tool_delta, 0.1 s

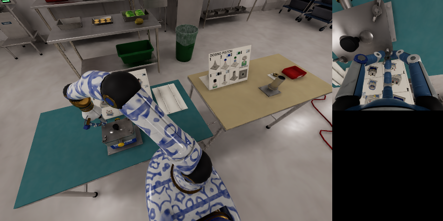R -376 616 352, 0 100 0, -92 0 38, 12, tips 0 -15 147, 13 7 146, -11 7 145. Base. Head -20 54. Camera 809, 0 81 58, 100 0 0

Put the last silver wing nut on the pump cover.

R500500504500500500488t500510495i493493496m504493497 B500500500
